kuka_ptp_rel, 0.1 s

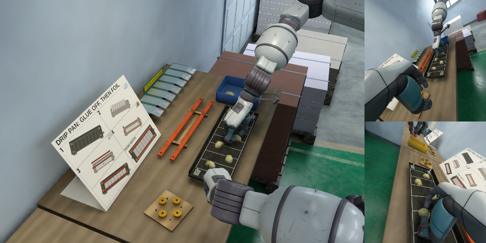R joints 117 26 -118 106 66 -33 36, 643 97 33, -2 -3 -100, 51 86 -4, 10, tips 26 35 134, 33 75 135, 9 55 84. L joints 38 95 -29 101 135 -49 -66, 582 517 163, 10 -14 -99, -57 81 -17, 34, tips 21 -31 153, 30 -85 155, 6 -85 154. Torso joints 486. Base. Camera 425 1114 962, 31 -71 -64, -92 -40 0

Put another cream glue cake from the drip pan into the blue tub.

R: PTP_REL {A1 -0.16, A2 0.33, A3 0.15, A4 0.31, A5 -0.85, A6 0.05, A7 0.50}
R: GRIP(0.0)
R: SET_index({index_x 0.0, index_y 0.5, index_z 1.4})
R: SET_middle({middle_x 0.0, middle_y 0.0, middle_z -2.0})
L: PTP_REL {A1 0.00, A2 -0.03, A3 0.04, A4 0.02, A5 -0.08, A6 -0.01, A7 0.07}
L: GRIP(34.0)
